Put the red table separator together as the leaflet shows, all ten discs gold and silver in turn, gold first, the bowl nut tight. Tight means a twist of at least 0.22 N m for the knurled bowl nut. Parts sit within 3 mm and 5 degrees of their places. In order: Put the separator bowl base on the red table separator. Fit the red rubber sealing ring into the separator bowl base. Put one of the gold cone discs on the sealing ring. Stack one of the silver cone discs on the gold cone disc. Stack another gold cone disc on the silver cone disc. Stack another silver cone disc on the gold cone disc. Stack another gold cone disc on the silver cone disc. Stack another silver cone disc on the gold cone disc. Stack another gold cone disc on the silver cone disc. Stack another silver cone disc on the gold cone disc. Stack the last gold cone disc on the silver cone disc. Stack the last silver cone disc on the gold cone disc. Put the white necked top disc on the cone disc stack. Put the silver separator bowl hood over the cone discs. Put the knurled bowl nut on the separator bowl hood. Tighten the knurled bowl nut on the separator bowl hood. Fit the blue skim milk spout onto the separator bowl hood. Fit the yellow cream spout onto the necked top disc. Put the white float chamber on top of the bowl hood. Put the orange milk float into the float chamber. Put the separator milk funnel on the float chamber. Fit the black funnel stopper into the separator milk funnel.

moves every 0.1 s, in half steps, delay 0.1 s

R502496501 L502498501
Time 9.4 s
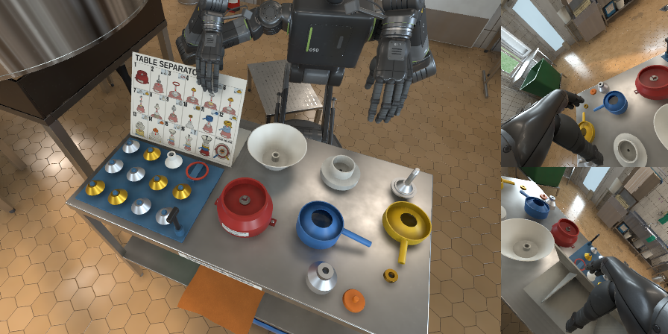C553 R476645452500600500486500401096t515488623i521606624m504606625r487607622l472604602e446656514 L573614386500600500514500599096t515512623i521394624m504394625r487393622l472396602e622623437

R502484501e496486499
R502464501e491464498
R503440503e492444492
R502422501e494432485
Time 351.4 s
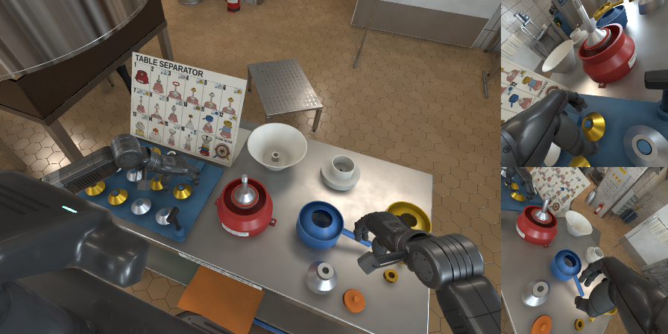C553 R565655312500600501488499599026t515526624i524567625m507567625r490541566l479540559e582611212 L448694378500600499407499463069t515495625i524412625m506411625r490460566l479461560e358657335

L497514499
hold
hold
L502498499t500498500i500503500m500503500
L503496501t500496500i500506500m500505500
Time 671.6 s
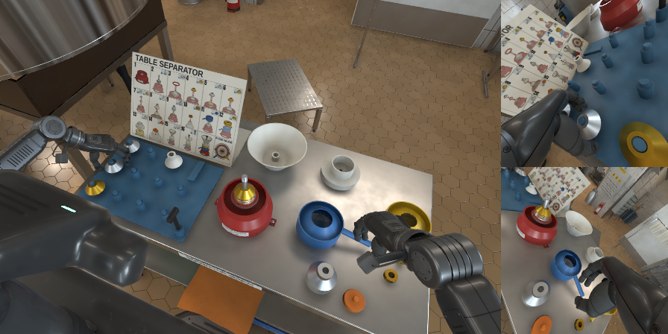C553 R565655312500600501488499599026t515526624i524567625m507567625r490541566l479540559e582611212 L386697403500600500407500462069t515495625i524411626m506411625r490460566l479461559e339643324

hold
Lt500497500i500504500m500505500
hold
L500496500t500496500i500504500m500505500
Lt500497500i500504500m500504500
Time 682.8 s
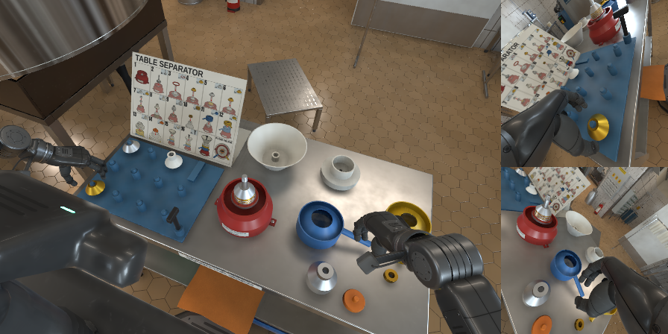C553 R565654312500600501488499599026t515526624i524567625m507567625r490541566l479540559e582611212 L376687381500600500407500462069t514495625i524412626m506411625r490460566l479461559e327598314

hold
hold
hold
L503498501
L504500500
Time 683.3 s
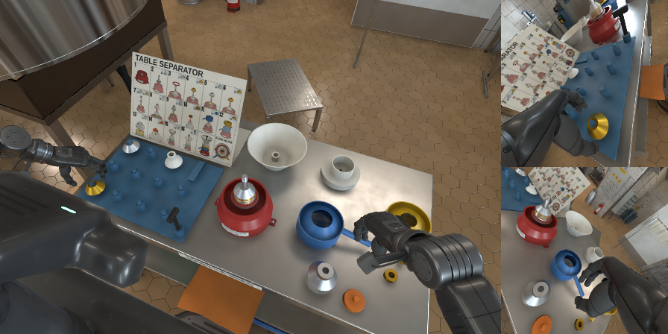C553 R565654312500600501488499599026t515526624i524567625m507567625r490541566l479540559e582611212 L376687381500600500407500462069t514495625i524412626m506411625r490460566l479461559e327599314

hold
hold
hold
L501512502
L503526501
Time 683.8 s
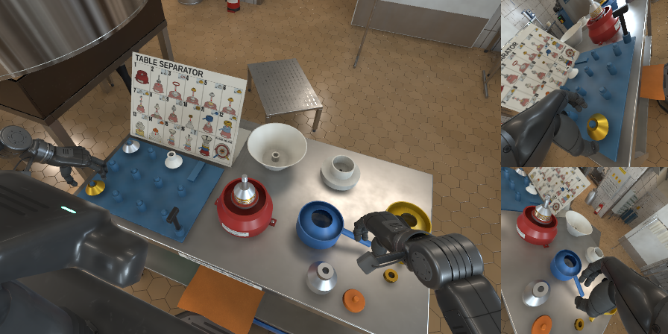C553 R565654312500600501488499599026t515526624i524567625m507567625r490541566l479540559e582611212 L377687381500600500407500462069t514495625i524412626m506411625r490460566l479461559e327599315

L502534499
L502534499
L503532501
L503524501
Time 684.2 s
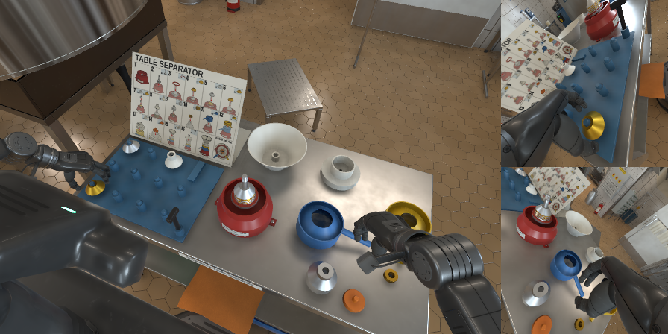C553 R565654312500600501488499599026t515526624i524567625m507567625r490541566l479540559e582611212 L377693381500600500407500462069t514495625i524412626m506411625r490460566l479461559e327603316

L500514500
L500504500
hold
hold
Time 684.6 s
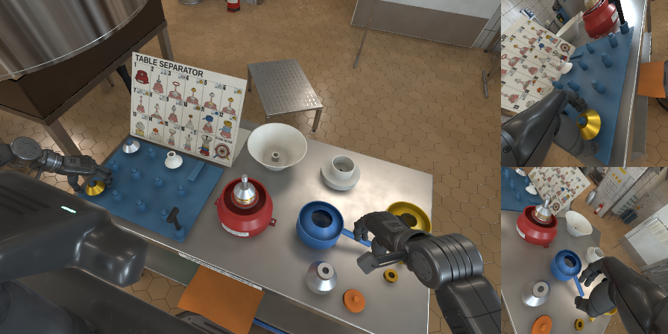C553 R565654312500600501488499599026t515526624i524567625m507567625r490541566l479540559e582611212 L377697381500600500407500462069t514495625i524412626m506411625r490460566l479461559e328606317

Lt501497500i500504500m500505500
hold
Lt500497500i500504500m500505500
Lt500497500i500504500m500503500
Lt500497500
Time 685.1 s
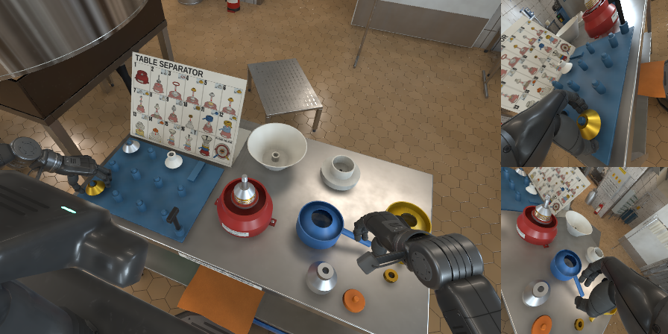C553 R565654312500600501488499599026t515526624i524567625m507567625r490541566l479540559e582611212 L377697381500600500407500462060t515492625i524417626m506417625r490460566l479461559e328606317

Lt500497500
Lt500501500
Lt500498500i500501500m500502500r500500499l500500499
Lr500500498l500500498
Lr500500497
Li500502500
Ll500500499
hold
Lt500497500
hold
L503484501m500502500
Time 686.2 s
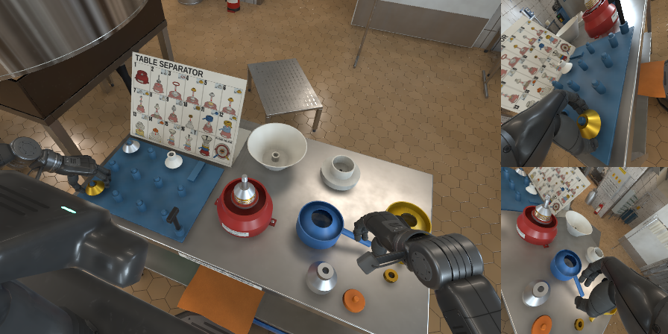C553 R565654312500600501488499599026t515526624i524567625m507567625r490541566l479540559e582611212 L377697381500600500407500462056t515490625i524419626m506419625r490460563l479461557e328606317

L503460501
L521444498
L557442491
L586446487
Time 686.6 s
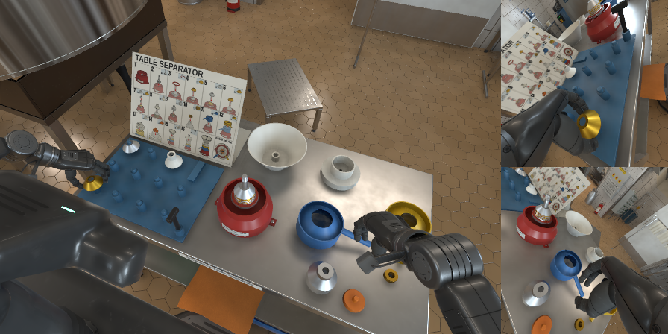C553 R565654312500600501488499599026t515526624i524567625m507567625r490541566l479540559e582611212 L380689381500600500407500462056t515490625i524419626m506420625r490460563l479461557e327601316

L600452486
L604460484e506522519
L606462483499500498500
L604462484
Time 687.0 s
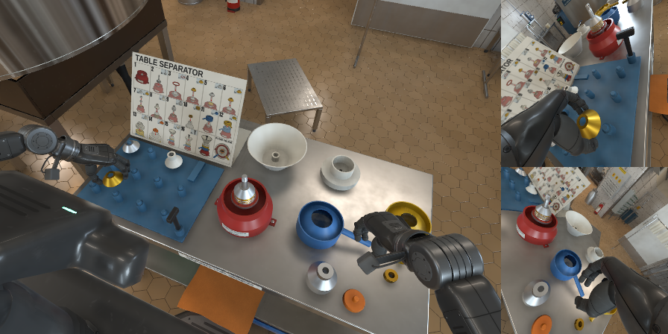C553 R565655312500600501488499599026t515526624i524567625m507567625r490541566l479540559e582611212 L401679377499600500407499463056t515490625i524419626m506420625r490460563l479461557e328602318

L603460487
L601460487
L605458486
L605460486
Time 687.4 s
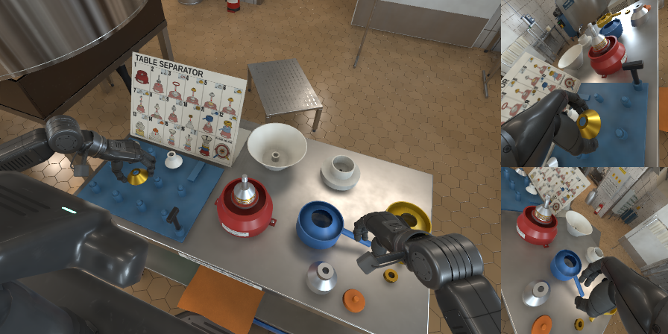C553 R565654312500600501488499599026t515526624i524567625m507567625r490541566l479540559e582611212 L423671374500600500407500463056t515490625i524419626m506420625r490460563l479461557e333630324

L605460486
L604460484
L604460484
L602460485
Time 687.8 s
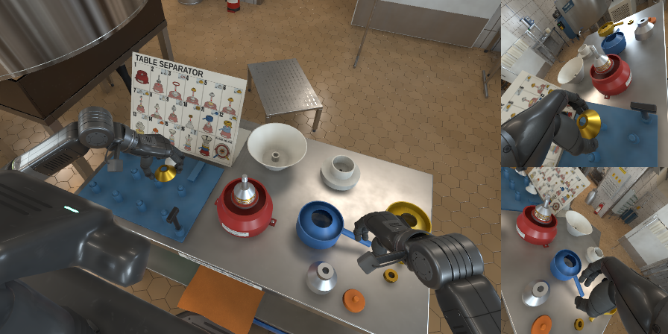C553 R565655312500600501488500599026t515526624i524567625m507567625r490541566l479540559e582611212 L443664371500600500407500463056t515490625i524419626m506420625r490460563l479461557e353646339

L601460483
L601460483
L603460482
L604462484502500499500
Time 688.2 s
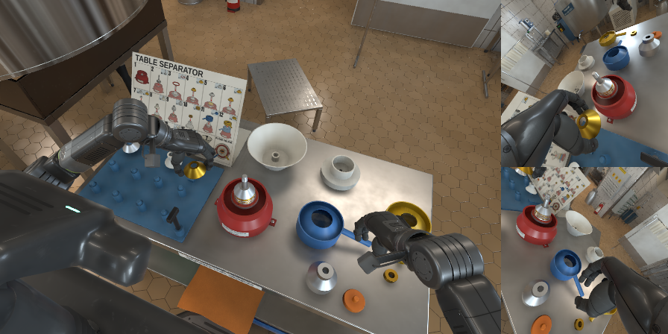C553 R565655312500600500488500599026t515526624i524567625m507567625r490541566l479540559e582611212 L468654367500600500407500463056t515490625i524419626m506420625r490460563l479461557e376648352

L602466485
L601478483
L595498483
L575520488
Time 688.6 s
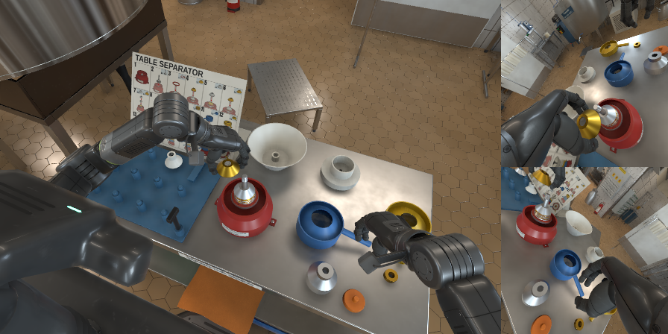C553 R565655312500600500488500599026t515526624i524567625m507567625r490541566l479540559e582611212 L490649363499600500407500462056t515490625i524419626m506420625r490460563l479461557e400644359

L541538494
L512536497
L497518499
hold
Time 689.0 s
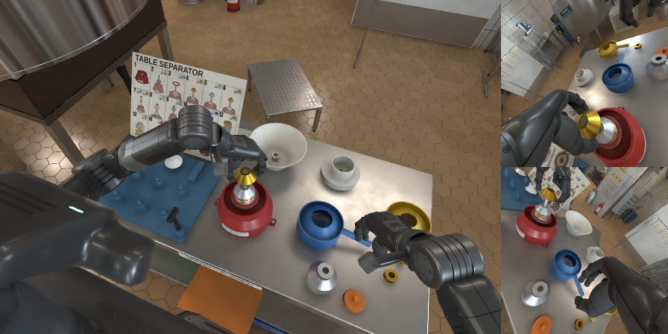C553 R565655313500600500488500599026t515526624i524567625m507567625r490541566l479540559e582611212 L499656362500600500407500462056t515490625i524419626m506420625r490460563l479461557e408647357

L497500499
hold
hold
hold
L494498501
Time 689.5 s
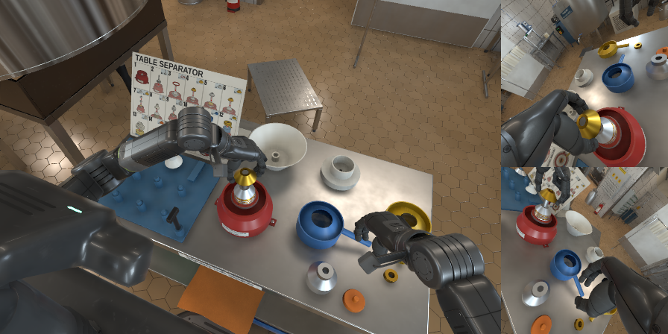C553 R565655312500600501488499599026t515526624i524567625m507567625r490541566l479540559e582611212 L499656362500600501407500462056t515490625i524419626m506420625r490460563l479461557e408647357

hold
hold
hold
L498500494501500502500
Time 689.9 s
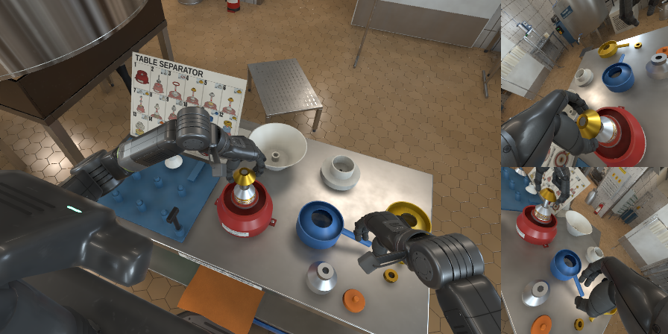C553 R565655312500600501488499599026t515526624i524567625m507567625r490541566l479540559e582611212 L498656362500600501407500462056t515490625i524419626m506420625r490460563l479461557e408647357

L497504493
L498504494
L497504499
L497506499
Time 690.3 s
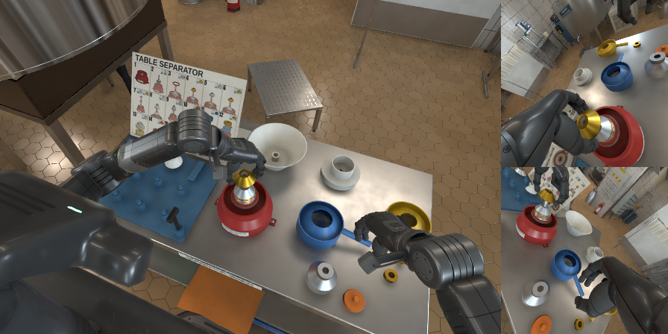C553 R565655312500600501488499599026t515526624i524567625m507567625r490541566l479540559e582611212 L498657361499600501407499462056t515490625i524419626m506420625r490460563l479461557e408648357

L497510499
L497514499
L498516501
L497522499
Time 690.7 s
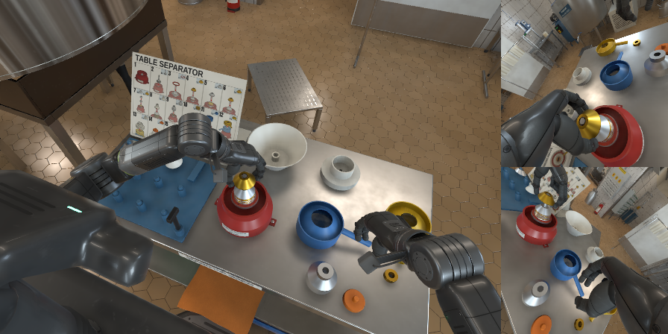C553 R565655312500600501488499599026t515526624i524567625m507567625r490541566l479540559e582611212 L498660361499600501407499462056t515490625i524419626m506420625r490460563l479461557e407649356

L497530499
L497534499
L498536501
L497528499
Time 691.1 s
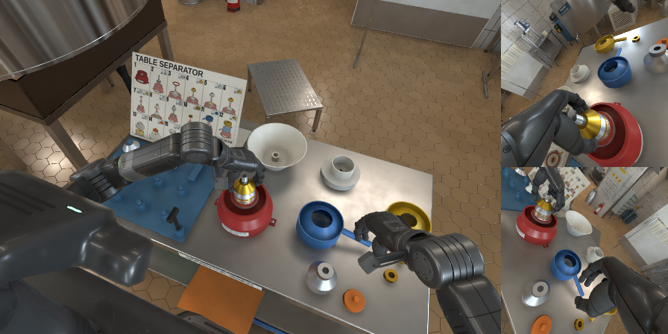C553 R565655312500600501488499599026t515526624i524567625m507567625r490541566l479540559e582611212 L498667361499600501407499462056t515490625i524419626m506419626r490460563l479461557e405652355

L497518499
hold
hold
hold
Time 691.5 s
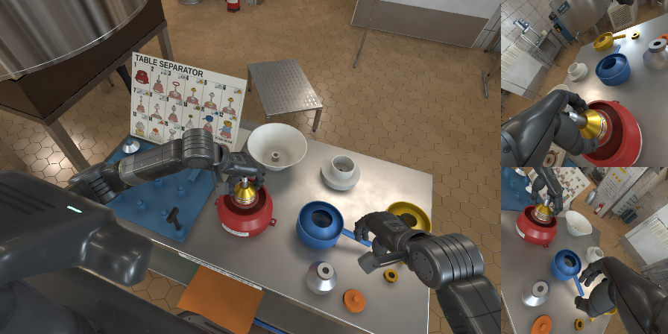C553 R565655312500600501488499599026t515526624i524567625m507567625r490541566l479540559e582611212 L498670361499600501407500462056t515490625i524419626m506419626r490460563l479461557e404654353

Lt500499500i500501500m500501500
Lt500501500i500501500m500501500
Li500499500m500499500
Lt500502500i500498500m500498500
Lt500502500i500497500m500497500
Lt500504500i500495500m500495500
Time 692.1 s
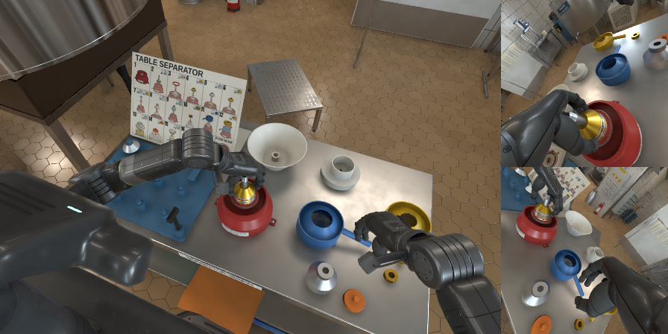C553 R565655312500600501488499599026t515526624i524567625m507567625r490541566l479540559e582611212 L498670361499600501407500462058t515492625i524418626m506418626r490460563l479461557e404654353

Li500494500m500493500r500500502l500500501
Lm500495500l500500502
Lr500500502
hold
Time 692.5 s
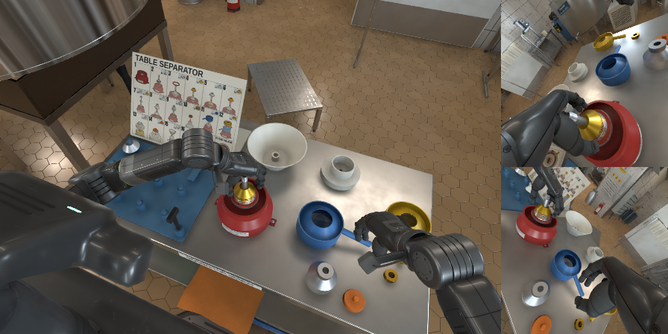C553 R565655312500600501488499599026t515526624i524567625m507567625r490541566l479540559e582611212 L498670361499600501407500462069t515495625i524412626m506411626r490460565l479461558e404654353

L498486501l500500501
L498464501r500500501
L498438501
L497420499
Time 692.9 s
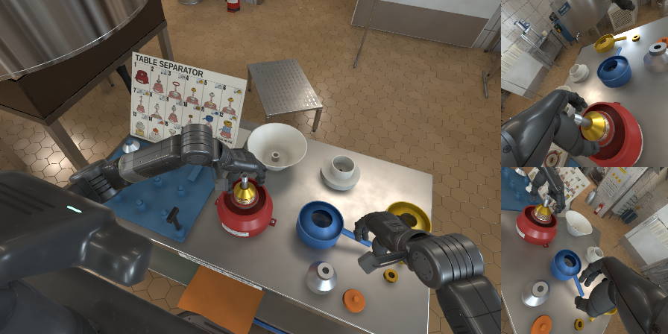C553 R565655312500600501488499599026t515526624i524567625m507567625r490541566l479540559e582611212 L498667361499600501407500462069t515495625i524411626m506411626r490460566l478461559e405653354

L483418507
L459426522
L436454538
L419494550
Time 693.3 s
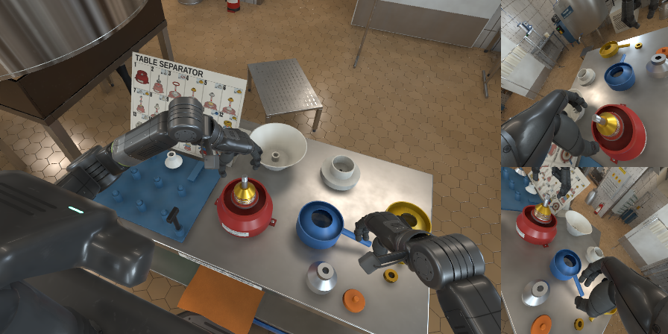C553 R565655312500600501488499599026t515526624i524567625m507567625r490541566l479540559e582611212 L493649364499600501407500462069t515496625i524411626m506411626r490460566l478461559e406645358

L408522554
L408528554
L410528554
L410530554
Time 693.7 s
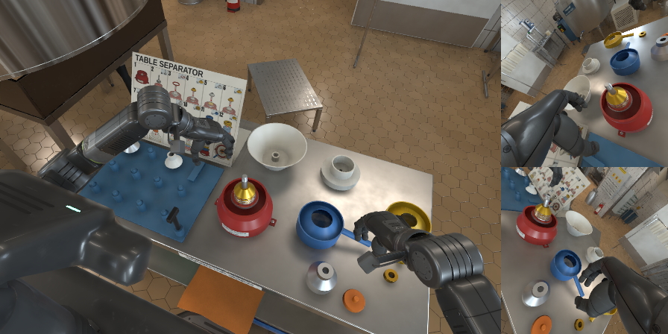C553 R565655313500600501488499599026t515526624i524567625m507567625r490541566l479540559e582611212 L474654376499600501407500462069t515496625i524411626m506411626r490460566l478461559e389646357

L410530554
L410530554
L410530554
L409530556
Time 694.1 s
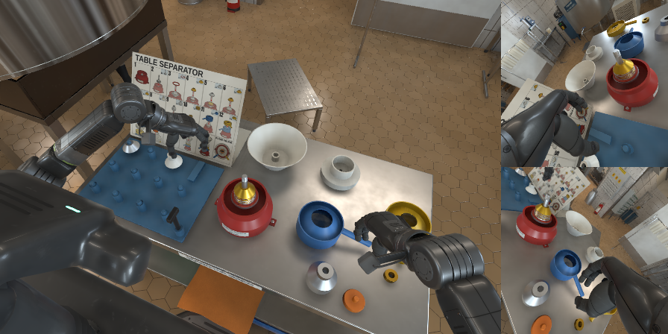C553 R565655312500600501488499599026t515526624i524567625m507567625r490541566l479540559e582611212 L458659386499600501407500463069t515496625i524411626m506411626r490460566l478461559e372647351

L409528556
L408528554
L410530554
L410530554
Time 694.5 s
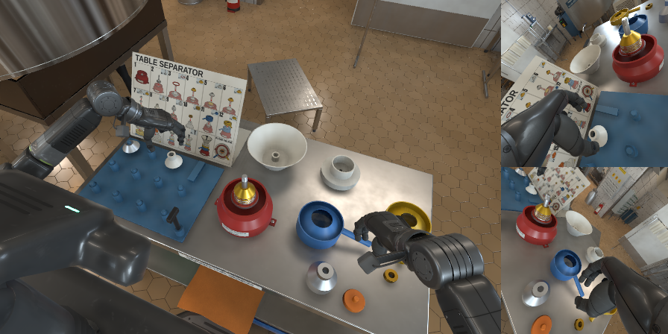C553 R565655312500600501488499599026t515526624i524567625m507567625r490541566l479540559e582611212 L436667400499600501407500463069t515496625i524411626m506411626r490460566l478461559e360646345

L412530555
L412530555
L412528553e487488495
L412528553500500500500e494488501
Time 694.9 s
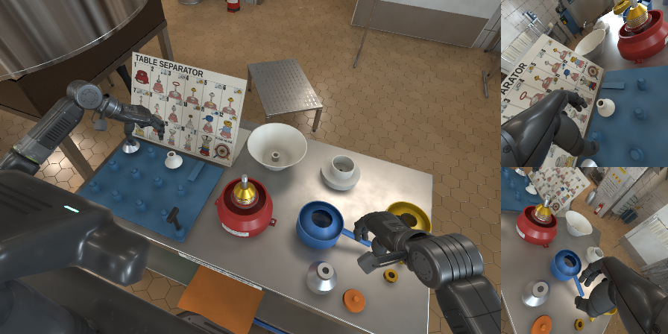C553 R565655312500600501488499599026t515526624i524567625m507567625r490541566l479540559e582611212 L420673410499600500407500463069t515496625i524411626m506411626r490460566l478461559e355644342

L412530553
L415534551
L433538542
L462544523
